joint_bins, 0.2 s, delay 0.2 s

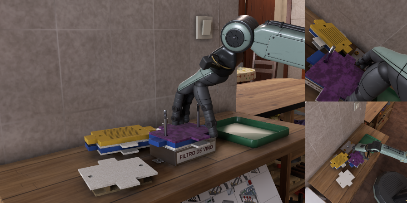R joints -45 5 101 -14 -71 23, 479 356 68, 0 0 -100, 92 38 0, 111, tips 19 -9 149, 27 121 150, 5 122 150, -16 122 145. Torso joints 749. Camera -241 657 286, 95 -25 -19, -26 -96 -3

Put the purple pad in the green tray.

128 128 128 128 128 128 213 128 131 128 128 128 128 128 128 128 128 125 128 128
